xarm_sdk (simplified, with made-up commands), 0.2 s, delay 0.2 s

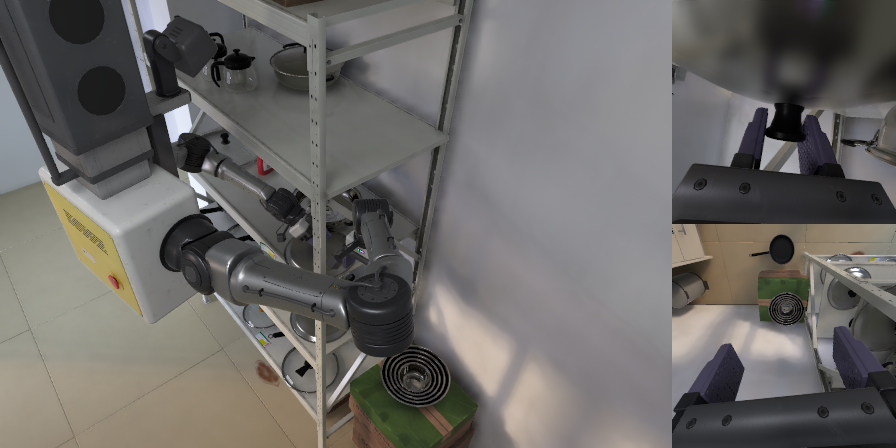R 337 -394 638, 0 0 -100, 0 100 0, 94. L 506 -106 441, 28 -71 -64, 93 37 0, 34. Base. Camera -324 -844 1484, 58 48 -66, 65 -76 1
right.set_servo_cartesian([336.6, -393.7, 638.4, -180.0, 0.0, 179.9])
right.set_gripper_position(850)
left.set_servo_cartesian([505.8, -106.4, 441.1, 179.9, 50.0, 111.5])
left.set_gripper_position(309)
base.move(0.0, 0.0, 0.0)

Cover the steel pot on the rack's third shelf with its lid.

right.set_servo_cartesian([336.7, -393.7, 638.6, -180.0, 0.0, 179.9])
left.set_servo_cartesian([477.4, -97.4, 451.2, 180.0, 50.0, 113.4])
left.set_gripper_position(3)
base.move(0.0, 0.2, 0.0)
